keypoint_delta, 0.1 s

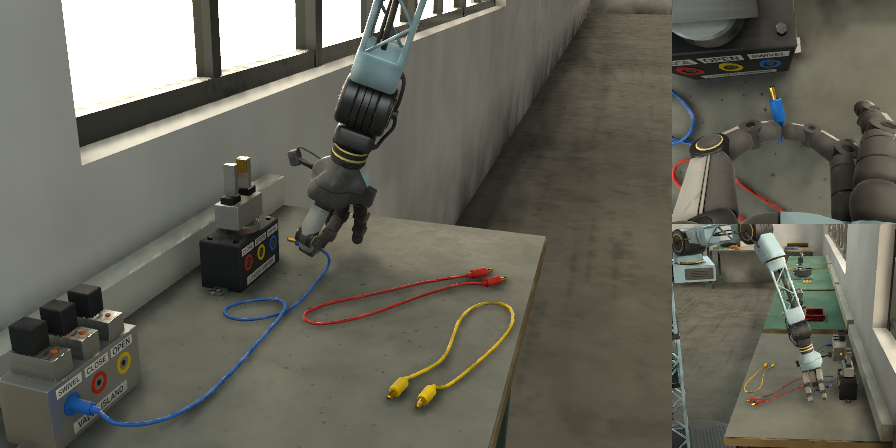R -32 467 1181, -28 94 20, 49 -4 87, 0, tips 0 -16 159, 30 99 174, 0 7 160, -30 99 174. Camera 514, 0 34 94, 100 0 0

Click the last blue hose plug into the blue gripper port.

R487501501512505498513505498t500505497i500502499m500495498r500502499
